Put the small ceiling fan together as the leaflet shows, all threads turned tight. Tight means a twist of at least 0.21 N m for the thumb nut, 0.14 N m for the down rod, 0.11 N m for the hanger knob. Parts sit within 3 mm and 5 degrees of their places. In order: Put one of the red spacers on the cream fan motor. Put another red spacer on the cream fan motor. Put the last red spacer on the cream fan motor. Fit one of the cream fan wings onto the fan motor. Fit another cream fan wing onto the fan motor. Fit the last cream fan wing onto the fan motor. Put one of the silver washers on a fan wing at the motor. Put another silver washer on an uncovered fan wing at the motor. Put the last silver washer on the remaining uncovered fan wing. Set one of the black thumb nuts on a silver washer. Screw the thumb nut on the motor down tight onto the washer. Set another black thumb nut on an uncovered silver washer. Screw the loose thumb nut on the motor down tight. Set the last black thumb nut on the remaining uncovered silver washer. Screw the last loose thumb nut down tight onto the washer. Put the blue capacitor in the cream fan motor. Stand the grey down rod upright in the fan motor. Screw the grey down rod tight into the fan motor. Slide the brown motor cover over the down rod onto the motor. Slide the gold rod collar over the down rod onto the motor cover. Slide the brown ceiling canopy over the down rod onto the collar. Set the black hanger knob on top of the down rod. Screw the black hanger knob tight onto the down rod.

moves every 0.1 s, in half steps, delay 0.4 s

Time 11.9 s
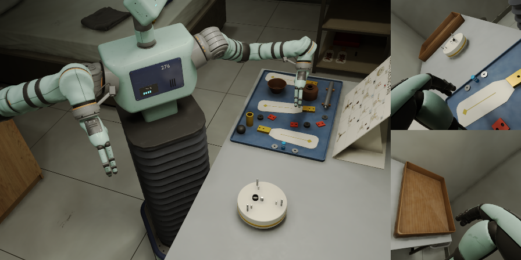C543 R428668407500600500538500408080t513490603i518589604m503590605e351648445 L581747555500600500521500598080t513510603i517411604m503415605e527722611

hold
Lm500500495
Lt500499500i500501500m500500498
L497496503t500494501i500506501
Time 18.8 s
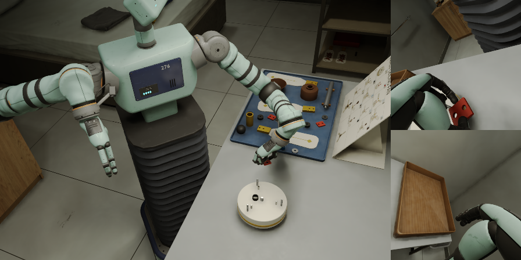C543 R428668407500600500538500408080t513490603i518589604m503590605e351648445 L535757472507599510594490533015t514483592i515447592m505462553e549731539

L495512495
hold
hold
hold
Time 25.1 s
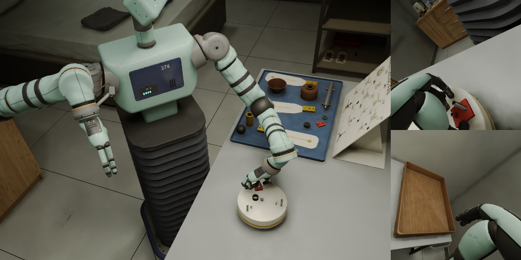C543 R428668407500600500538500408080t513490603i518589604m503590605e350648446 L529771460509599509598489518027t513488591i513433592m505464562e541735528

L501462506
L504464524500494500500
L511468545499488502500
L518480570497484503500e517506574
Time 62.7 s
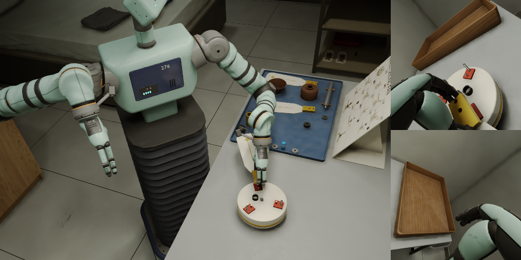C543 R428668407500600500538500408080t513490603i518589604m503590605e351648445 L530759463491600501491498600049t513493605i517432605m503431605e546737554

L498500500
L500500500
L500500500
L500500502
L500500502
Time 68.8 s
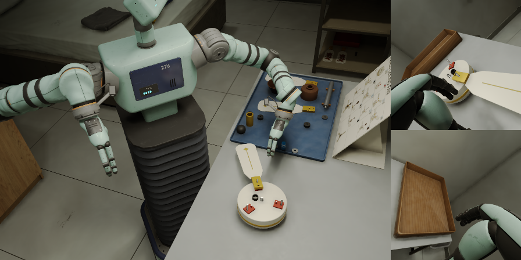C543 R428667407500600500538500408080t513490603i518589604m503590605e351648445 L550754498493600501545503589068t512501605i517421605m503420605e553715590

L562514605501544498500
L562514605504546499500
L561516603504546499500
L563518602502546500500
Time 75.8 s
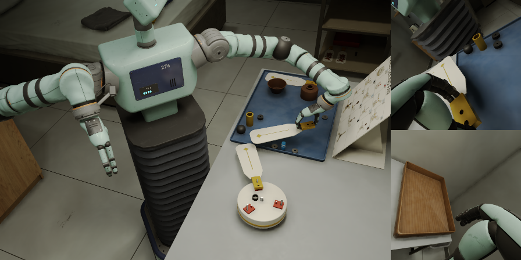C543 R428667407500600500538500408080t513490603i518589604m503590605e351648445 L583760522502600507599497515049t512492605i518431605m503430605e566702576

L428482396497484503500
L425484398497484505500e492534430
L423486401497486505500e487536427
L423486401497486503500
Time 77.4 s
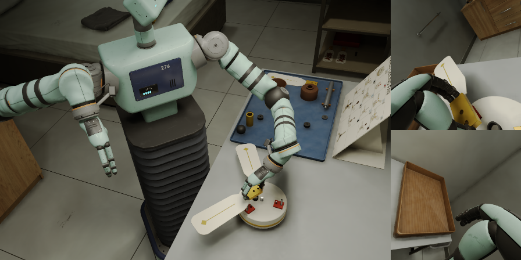C543 R428668407500600500538500408080t513490603i518589604m503590605e350648446 L520755439491600504582505556049t512492605i518431605m503430605e550721519

L500496502
L500496502498500500500
hold
L501498504498498500500
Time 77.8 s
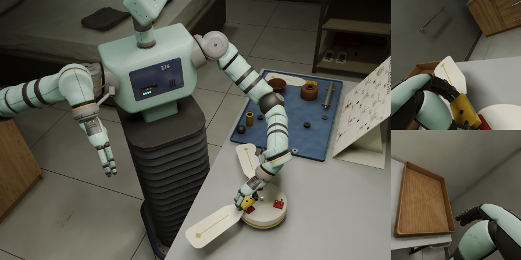C543 R428668407500600500538500408080t513490603i518589604m503590605e350648446 L517759435491600503580506559049t512492605i518431605m503430605e548723518

L503500503
L503500503498498500500
L500500502
L498500500
L498500499
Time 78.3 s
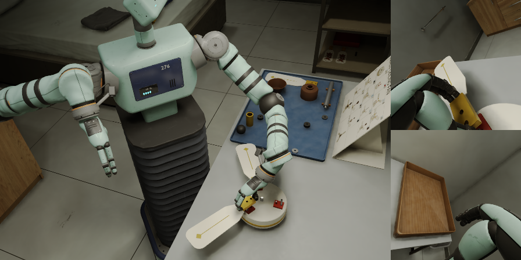C543 R428668407500600500538500408080t513490603i518589604m503590605e350648446 L517759435491600502580506560049t512492605i518431605m503430605e548723518

L498500500
L499500502
L499500502
L500500502
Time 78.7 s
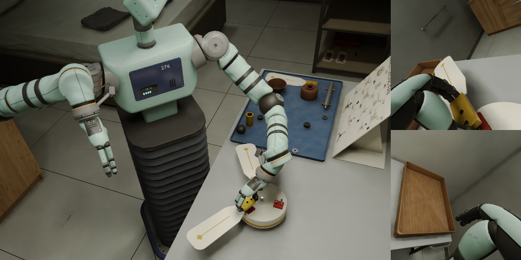C543 R428668407500600500538500408080t513490603i518589604m503590605e350648446 L517760435491600501579506560049t512492605i518431605m503430605e547724518

L500502502
L500502502
hold
hold
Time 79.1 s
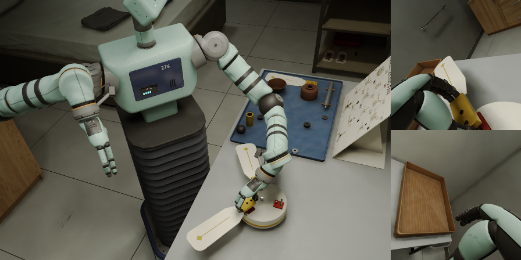C543 R428668407500600500538500408080t513490603i518589604m503590605e350648446 L517761435491600501580506560049t512492605i518431605m503430605e547724518

Lt503472495i499519497
hold
hold
hold
hold
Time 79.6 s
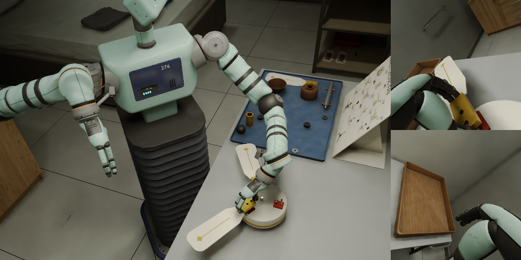C543 R428668407500600500538500408080t513490603i518589604m503590605e350648446 L517761435491600501580506560049t512492605i518431605m503430605e547724519

L501498504
hold
hold
L500500502500502500500
L500506502500504500500
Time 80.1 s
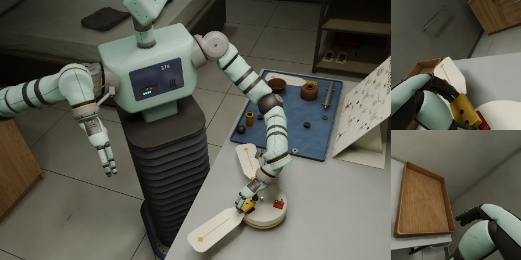C543 R428668407500600500538500408080t513490603i518589604m503590605e350648446 L517761435491600501580506560049t513492605i518431605m503430605e547725519

L500510502
L499512502
L499512502t501472495
L500510502
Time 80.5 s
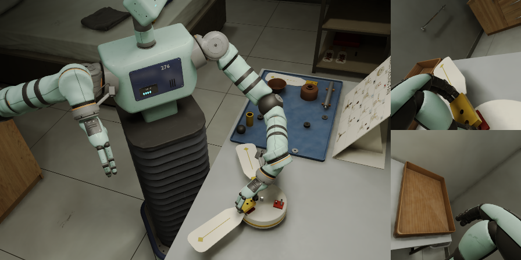C543 R428668407500600500538500408080t513490603i518589604m503590605e350648446 L517762435491600502580506560049t513492605i518431605m503430605e546725518

L500508502
L499506502
L499500502501498496500
L500496500504494493500
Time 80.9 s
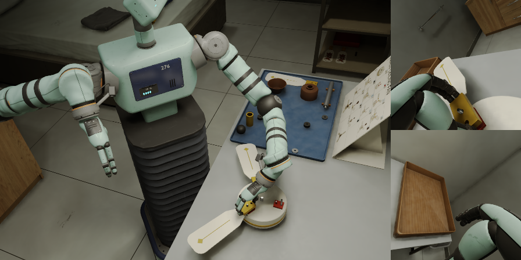C543 R428668407500600500538500408080t513490603i518589604m503590605e350648446 L517766435491600502581506559049t513492605i518431605m503430605e545726518

L500496500506494492500
L498496500508496490500
hold
L500496502
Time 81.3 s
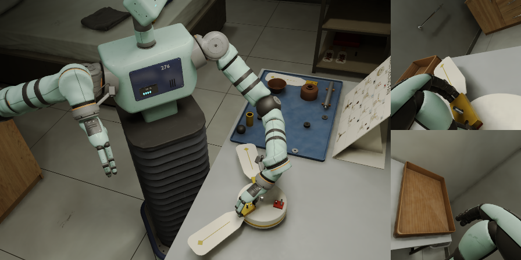C543 R428668407500600500538500408080t513490603i518589604m503590605e350648446 L517767435494600503580504560049t513492605i518431605m503430605e545726518

hold
hold
Lt500486498i500510499m501505499
Lt499500500i500501500m500501500
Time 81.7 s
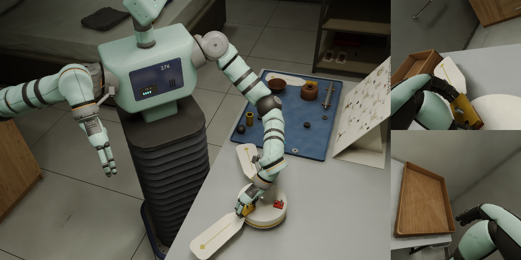C543 R428668407500600500538500408080t513490603i518589604m503590605e350648446 L517767435499600507578497562049t513492605i518431605m503430605e545724516

Lt500501500i500499500m500499500
Lt500501500i500498500m499498500
Lt500501500i500498500m500498500
Lt500502500i500497500m500497500
Lt500507500i500492500m500493500
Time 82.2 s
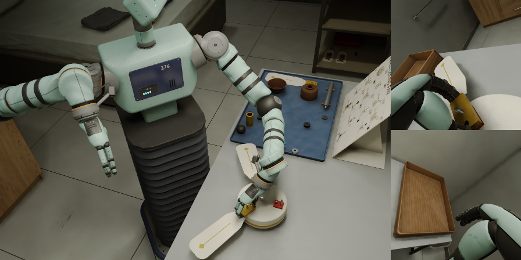C543 R428668407500600500538500408080t513490603i518589604m503590605e350648446 L517767435499600507578497562054t512495605i518428605m503428605e545724516

Lt500505500i500493500
hold
Li500499500
hold
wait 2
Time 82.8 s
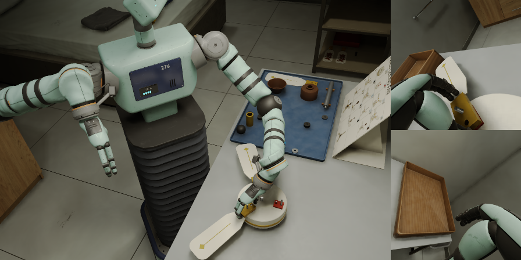C543 R428668407500600500538500408080t513490603i518589604m503590605e350648446 L517767435498600507578497562066t512500605i518421605m503422605e545724516

hold
L499490502
L499478502
L500464502
L500454502
L500462502
L499480502
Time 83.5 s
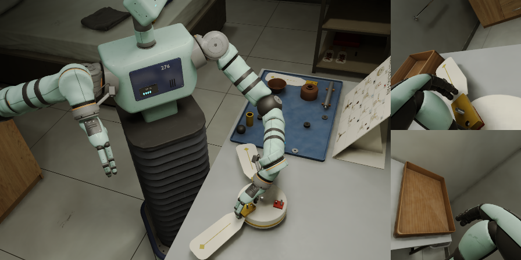C543 R428668407500600500538500408080t513490603i518589604m503590605e350648446 L517765435499600507578497562067t512500605i518421605m503421605e546724516

hold
hold
L500498502
R500500502 L500496502
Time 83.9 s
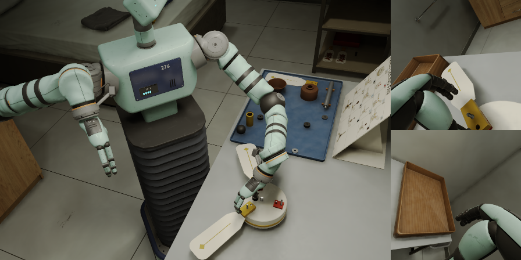C543 R428668407500600500538500408080t513490603i518589604m503590605e350648446 L517758435499600507578497562067t512500605i518421605m503421605e548721516

R500508502e501508498 Le501508496
R500518502e501518498 L500494502e506514492
R500524502e503528495 Le512520491
R500528502e503532495 L500494500500500498500e514520491
R500532502e501534494 Le516522490
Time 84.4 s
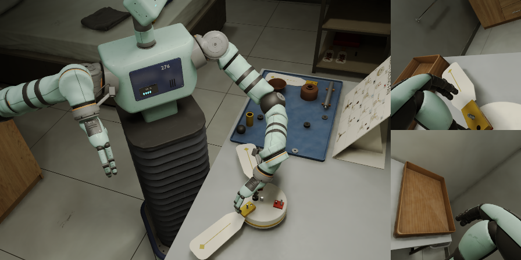C543 R428669407500600500538500408080t513490603i518589604m503590605e350648446 L517758435498600507578497562067t512500605i518421605m503421605e548721516

R499528502e501532496 L500496502e516520490
R499522504e501528496 Le512518491
R499514504e501522496 L499498504e509514494
R499506506e501512498 Le505508495
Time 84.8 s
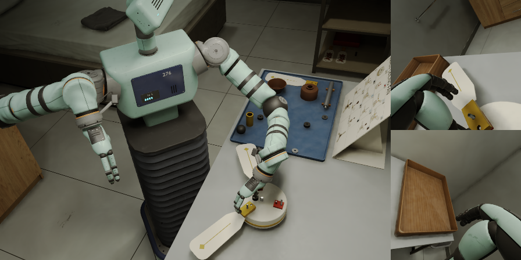C543 R428676406500600500538500408080t513490603i518589604m503590605e350655445 L517758434499600507578496562067t512500605i518421605m503421605e551726514

R499500506
L500496502
hold
R499498502
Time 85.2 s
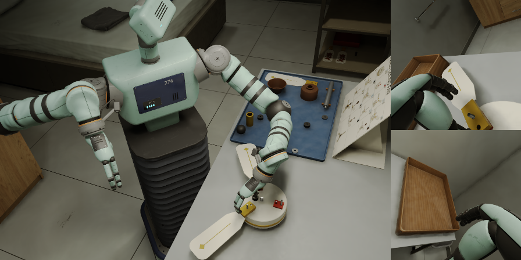C543 R428680406500600500538500408080t513490603i518589604m503590605e350660444 L517758435499600507578496562067t512500605i518421605m503421605e554729513

hold
L503494505500496500500t500501500i500499500m500499500
L516482517500488500500
L532472532500480500500
L546470549500476500500
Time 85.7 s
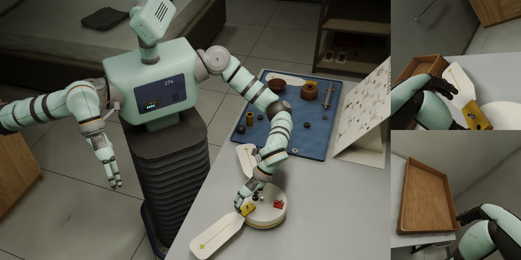C543 R428680407500600500538500408080t513490603i518589604m503590605e350660445 L517758435499600507578496562067t512500605i518421605m503421605e554729513

L560474564500472500500
L572476578502470501500
L576478589502470501500e535478605
L577482593500472500500e526476613
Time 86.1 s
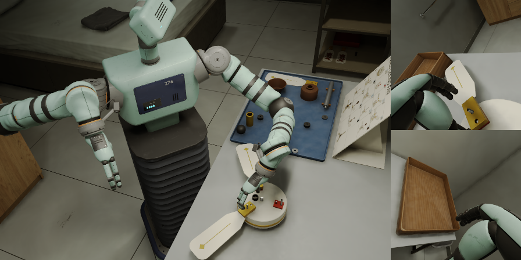C543 R428680407500600500538500408080t513490603i518589604m503590605e350660445 L522754439499600507571496570068t512501605i518420605m503420605e560727521

L576486595500472500500e520468619
L574488598502472500500e511462619
L575490600502472500500e499462617
L571492600500472502500e486466616
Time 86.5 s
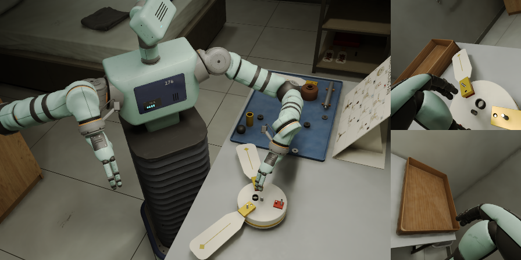C543 R428680407500600500538500408080t513490603i518589604m503590605e350659445 L538749456497600506553497585068t512501605i518420605m503420605e568722545

L569494603500472500500e473476613
L568496605500472500500e461494604
L566496606500472500500e453502595
L564498608501472498500e448508584
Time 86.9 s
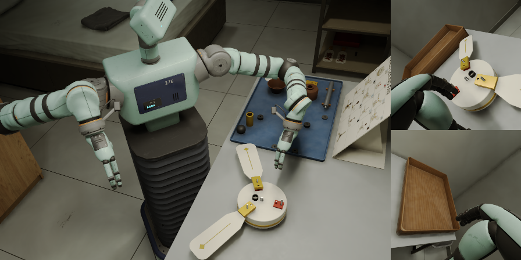C543 R428680407500600500538500408080t513490603i518589604m503590605e350660444 L555747478495600505534497594068t512501605i518420605m503420605e568714572

L562502609501472498500
L561504609501472498500
L559504611501472498500
L558504614500472498500
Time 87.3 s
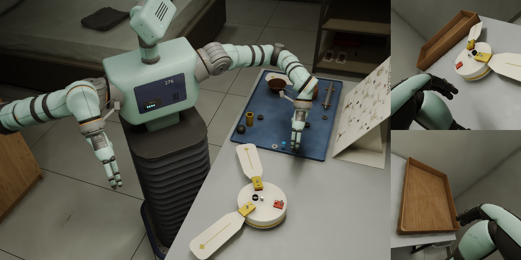C543 R428680407500600500538500408080t513490603i518589604m503590605e350660444 L569746500494600502513499599068t512501605i518420605m503420605e558714594

L556506614500472498500
L552510615501470498500
L550512616501470498500e450514530
L546512619501470498500e454516523
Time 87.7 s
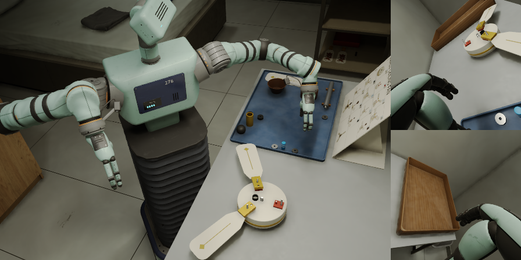C543 R428680407500600500538500408080t513490603i518589604m503590605e350660444 L583747524495600501493499600068t512501605i518420605m503420605e544716608

L544514619501470498500
L542516619501470498500
L539520620501468498500
L534522619501468498500
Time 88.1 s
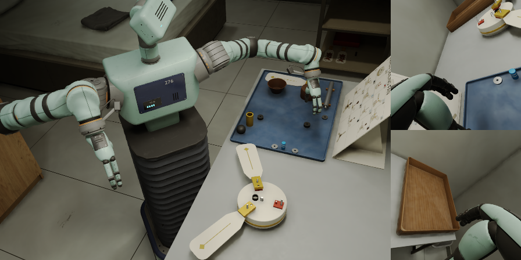C543 R428680407500600500538500408080t513490603i518589604m503590605e350660444 L594750548496600499471500596068t512501605i518420605m503420605e533719615

L532524620501468498500
L530526620503468497500
L526528621503466497500
L522532620503464497500
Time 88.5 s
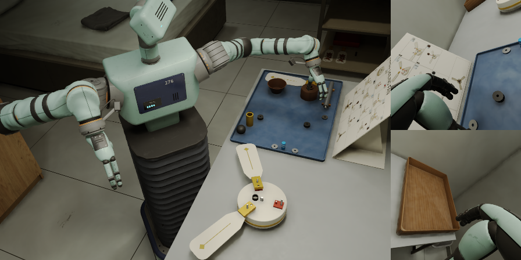C543 R428680407500600500538500408080t513490603i518589604m503590605e350660444 L604753573498600499450500587068t512501605i518420605m503420605e527720618

L517536617506464499500
L513540610506466499500e502514491
L508540597504468499500e506516488
L504540577504472499500
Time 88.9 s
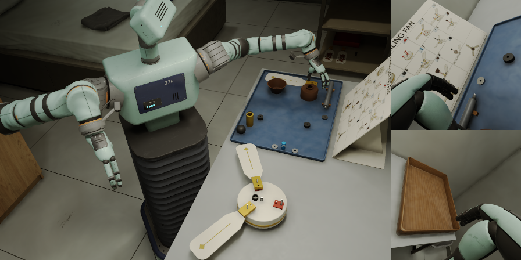C543 R428680407500600500538500408080t513490603i518589604m503590605e350660444 L611759599500600500431500572068t512501605i518420605m503420605e524721618

L499538558504476499500
L496534536504482499500
L496526519502488501500
L496512509502494501500
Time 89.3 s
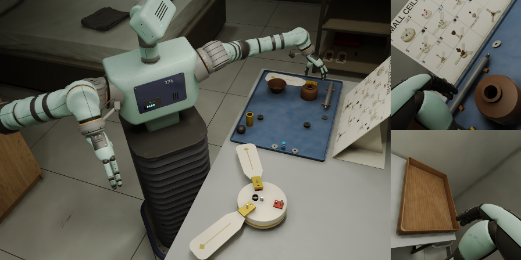C543 R428680407500600500538500408080t513490603i518589604m503590605e350660444 L614767621500600502415499553068t512501605i518420605m503420605e526723616

hold
hold
hold
hold
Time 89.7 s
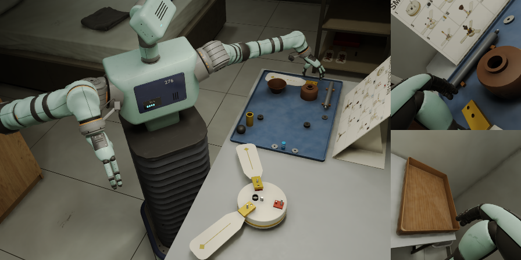C543 R428680407500600500538500408080t513490603i518589604m503590605e350660444 L615774628500600504410498543068t512501605i518420605m503420605e526725615

hold
L498496499
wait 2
L500512500
L500526502498500499500
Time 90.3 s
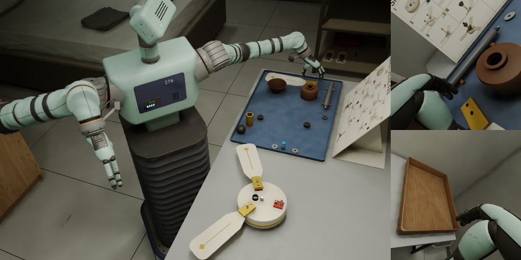C543 R428680407500600500538500408080t513490603i518589604m503590605e350660444 L614774628500600504410498543068t512501605i518420605m503420605e526725615

L500530502
L500528502t500498500i500502500m500503500
L500522500t500493500i500508500m500508500
L498514500t500489500i500511500m500512500
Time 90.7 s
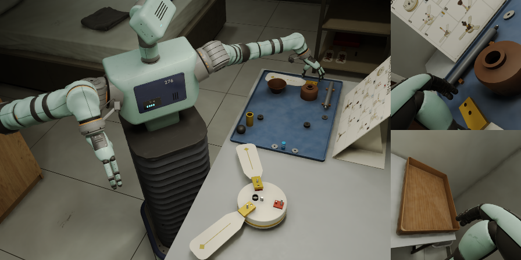C543 R428680407500600500538500408080t513490603i518589604m503590605e350660444 L614777628500600504410498543068t512501605i518420605m503420605e527726614

L498506500t500489500i500511500m500512500
Lt500490500i500509500m500502500
Lt501492500i500504500m500502499
Lt501481498i499509499m500505498
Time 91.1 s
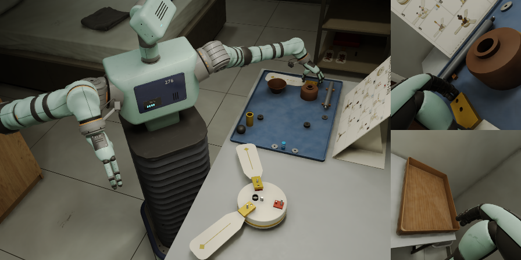C543 R428680407500600500538500408080t513490603i518589604m503590605e350660444 L615783628500600503410499543056t512496605i518427606m503427605e528729612

L498498500t502472496i499515498m500509498
Lt502473496
Lt502472494i500519497m501512498
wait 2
Li499518497
L498494500
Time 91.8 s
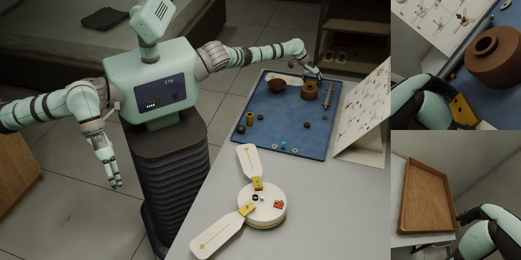C543 R428680407500600500538500408080t513490603i518589604m503590605e350660444 L615783628500600504410499543049t512492604i518431605m504430605e528729612

L498488500
L498480500
L498474500
L498470500
L498468500
L500470498
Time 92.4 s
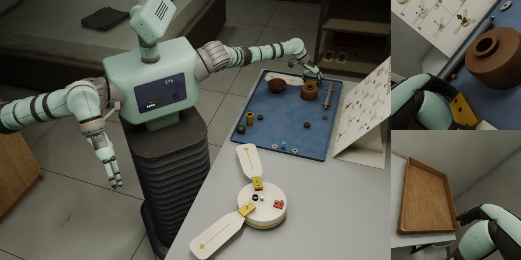C543 R428680407500600500538500408080t513490603i518589604m503590605e350660444 L615781628500600503410499543049t512492604i518431605m504430605e528728613

L500476500
L498486500
hold
hold
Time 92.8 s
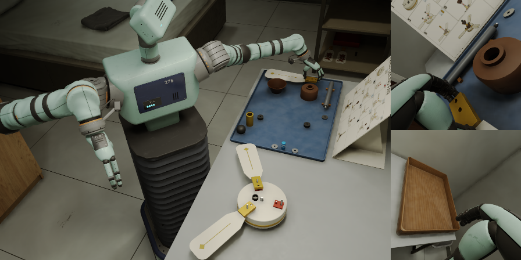C543 R428680407500600500538500408080t513490603i518589604m503590605e350660444 L615776628500600503410499543049t512492604i518431605m504430605e527726615

hold
L493476489500514500500
L490456476500526500500
L483448455502536500500
L474446432502542500500
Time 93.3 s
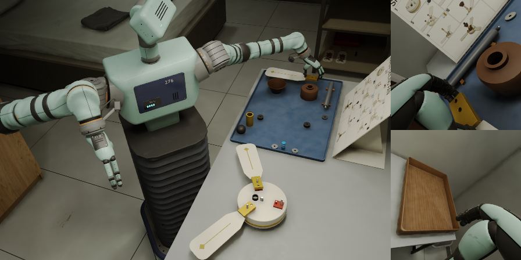C543 R428680407500600500538500408080t513490603i518589604m503590605e350660444 L615775628501600503410499543049t512492604i518431605m504430605e526725615

L467446411500548500500
L461450394499552502500
L457456387499554502500
L456460383498554500500
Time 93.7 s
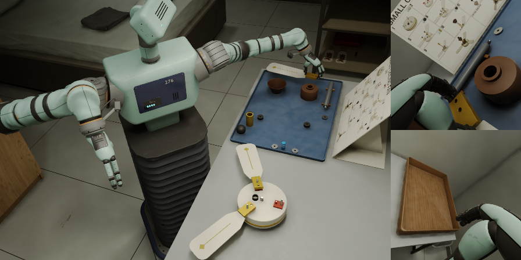C543 R428680407500600500538500408080t513490603i518589604m503590605e350660444 L612766621502600504421499561049t512492604i518431605m504430605e524722618

L456466381498552500500
L456470381498552500500e519498493
L455474379499552502500
L455476379499552502500t503472494m499511498
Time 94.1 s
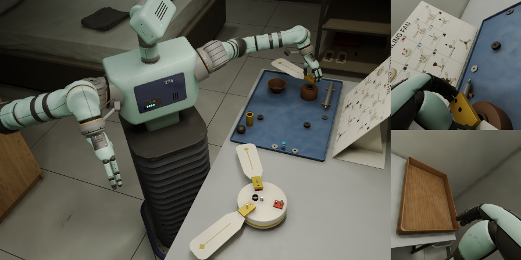C543 R428680407500600500538500408080t513490603i518589604m503590605e350660444 L604757598504600503450499586049t512492604i518431605m504430605e521720620

L455480379498552500500
L455482379498552500500
L453484379499552502500
L453486378499552502500
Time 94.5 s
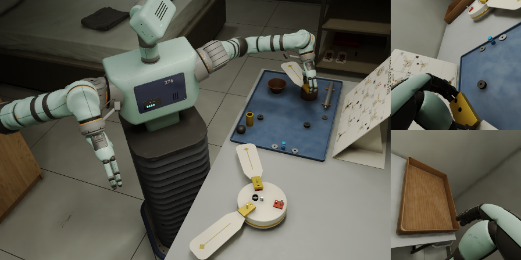C543 R428680407500600500538500408080t513490603i518589604m503590605e350660444 L595751571505600502486499599049t512492604i518431605m504430605e527719618

L455488377498552500500e573500444
L455490379498552500500
L453492380499552502500t500472495m501510499
L453494378498552500500
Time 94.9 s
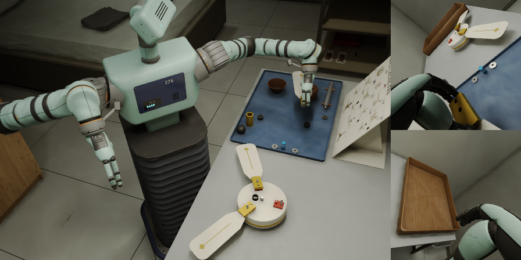C543 R428680407500600500538500408080t513490603i518589604m503590605e350660444 L585748545504600500526499597049t514492604i518431605m503431605e540716611

L455494377498552500500
L455496379498552500500e567492384
L455498379498552500500e556502370
L455498379498552499500e542510357
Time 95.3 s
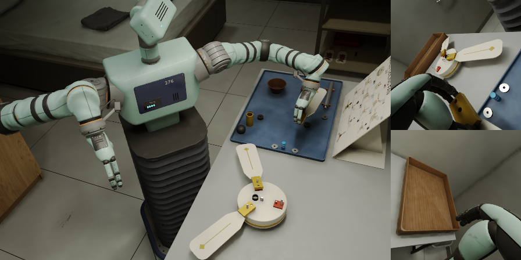C543 R428680407500600500538500408080t513490603i518589604m503590605e350660444 L575748518503600498561500579049t513492604i518431605m503431605e557715594

L455500379500554498500e526518348
L455502379500554498500e508522340
L455504379498554499500
L456508381498554499500
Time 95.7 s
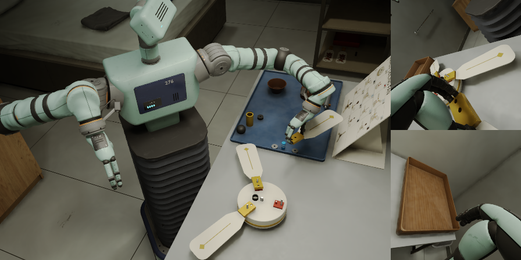C543 R428680407500600500538500408080t513490603i518589604m503590605e350660444 L566748491501600497587501549049t512492604i518431605m503430605e569714567

L457512387498554499500
L461512394497552497500
L467516411497546497500
L471518431499540496500
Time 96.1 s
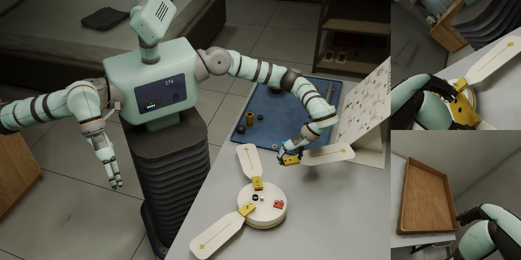C543 R428680407500600500538500408080t513490603i518589604m503590605e350660444 L557750465499600497600501510049t512492604i518431605m503430605e568718532

L481520455499530496500
L488518476497522497500
L494510491498512499500
hold
